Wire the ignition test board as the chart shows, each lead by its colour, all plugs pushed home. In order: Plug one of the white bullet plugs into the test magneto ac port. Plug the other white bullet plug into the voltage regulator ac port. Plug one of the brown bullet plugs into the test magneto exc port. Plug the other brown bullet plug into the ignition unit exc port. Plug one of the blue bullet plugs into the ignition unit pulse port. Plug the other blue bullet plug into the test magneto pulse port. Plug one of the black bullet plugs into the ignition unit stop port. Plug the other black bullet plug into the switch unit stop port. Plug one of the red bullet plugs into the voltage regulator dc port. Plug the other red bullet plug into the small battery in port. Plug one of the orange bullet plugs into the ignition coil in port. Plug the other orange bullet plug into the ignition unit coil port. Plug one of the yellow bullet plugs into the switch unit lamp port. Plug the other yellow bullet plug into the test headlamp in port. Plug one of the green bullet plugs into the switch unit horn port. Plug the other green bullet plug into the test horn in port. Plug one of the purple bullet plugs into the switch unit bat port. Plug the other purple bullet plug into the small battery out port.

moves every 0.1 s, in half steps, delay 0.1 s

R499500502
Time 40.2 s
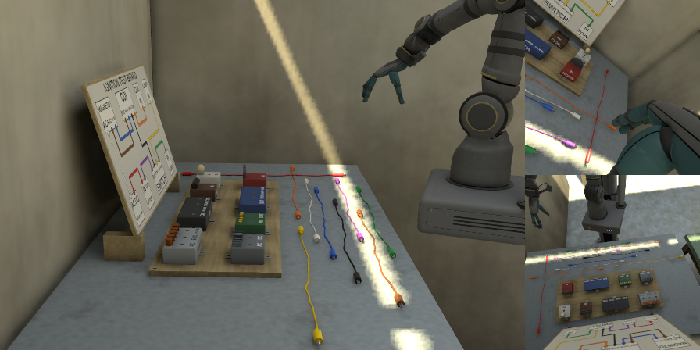C515 R584556661500600500406500534081t513490603i518589604m503590605e638488586

Rm500499500
Ri498500500m500484499
Ri496500500m500463488
Ri496500500m501453468
Ri497500500m502465463
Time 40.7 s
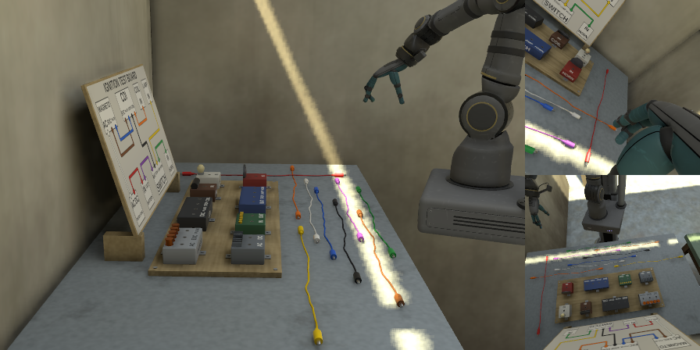C515 R584556661500600500406500534073t513490603i515589604m503561599e638488586

Rm501485473
hold
Rm500499494
hold
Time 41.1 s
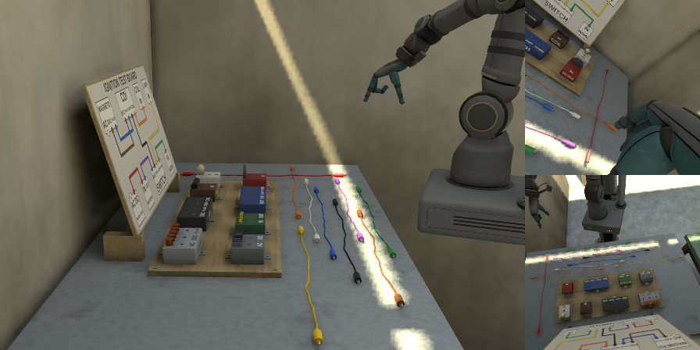C515 R584556661500600500406500534061t513490603i513589604m505537566e638488586

B500501505
B500505518
B500510536
B501515553
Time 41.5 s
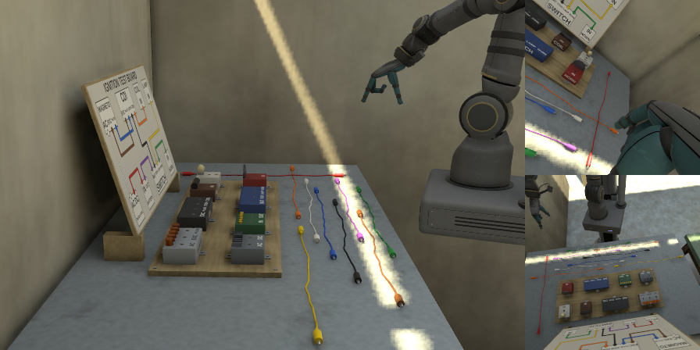C515 R581556659500600500405500531061t513489603i513589604m505536563e638488585

B501518565
B501519572
B500519571
B500517565
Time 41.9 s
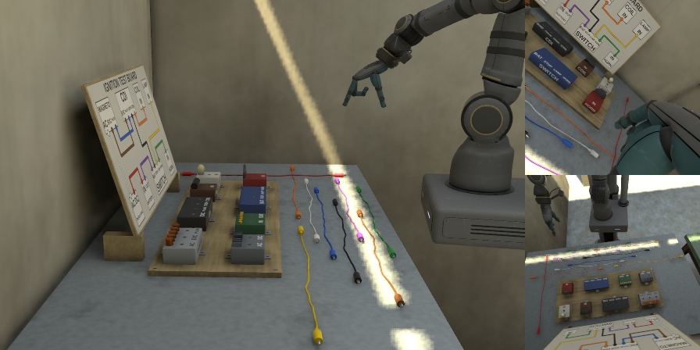C515 R565556640500600500401500514061t513489603i513589604m505536563e635488579

B500515553
B500510537
B500505518
R499500502
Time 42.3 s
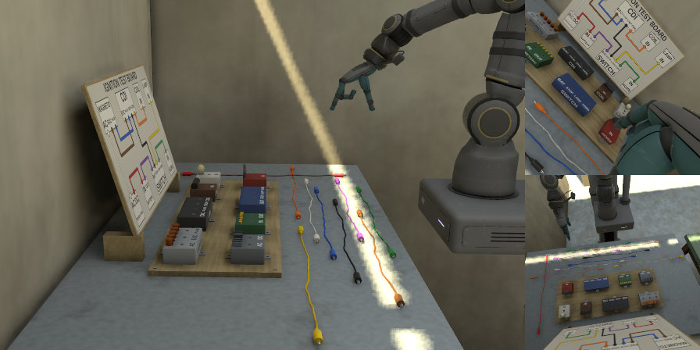C515 R556556624500600500400500501061t513489603i513589604m505536563e633488572

hold
hold
hold
R488516519505506496500t500502501i500498501
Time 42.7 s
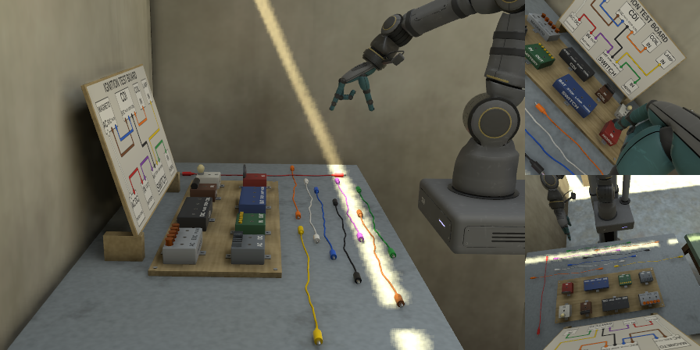C515 R556556624500600500400500500061t513489603i513589604m505536563e634488572

R477534540510512492500t500507501i500493501
R466550557519520486500t500510498i500489496
R460556567526526481500t500512494i500488491
R459560569533530478500i500491488
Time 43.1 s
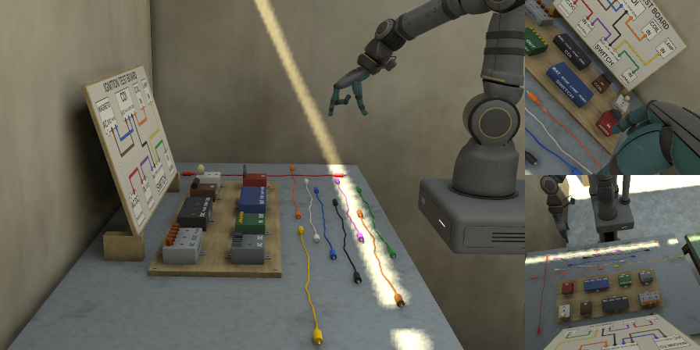C515 R554560630504600505400504507048t512496603i513578605m505536563e628488573

R459560569537530479500i500491489
R459562569542528479500t496498492i500490494
R459562569543526480500i501490497
R459562569547520482500t499499488i501495499
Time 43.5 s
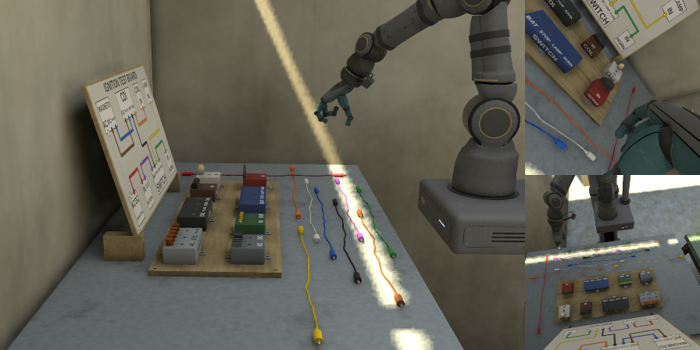C515 R548569641518596522404513524030t514508601i513565592m505536563e615488575

R459564569549516486500t500506492i500495500
R460564567552508488500t501510495i501495500
R461566565553502491500t501511497
R462566564554494494500t500505499i500498500
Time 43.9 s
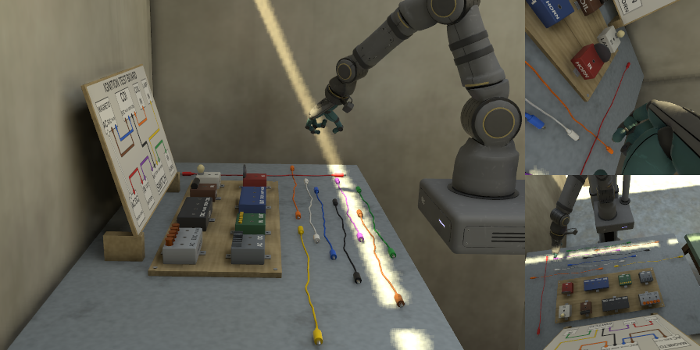C515 R543579652528586542407513535021t513514591i514558591m505536563e599492574

R465568563552486497500t500502500
R467570560548476499500t500501500
R471574557541466502500t501503500
R476580553533458504500t500501499i500498499
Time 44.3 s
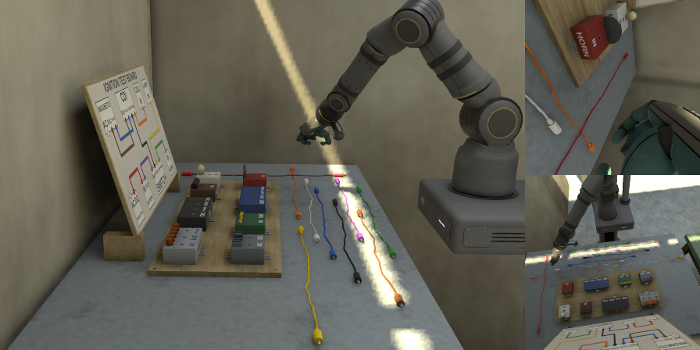C515 R537589662526572565405506531016t514518591i514557591m505536563e581503570

R481586549522454507500t501508497i502491496m500500498
R485590543510454506500t500501500i500499500m500500499
R489592533503460507500t501508498i501494498m500500498
R493578522500472504500t500499501i499505502m500500501
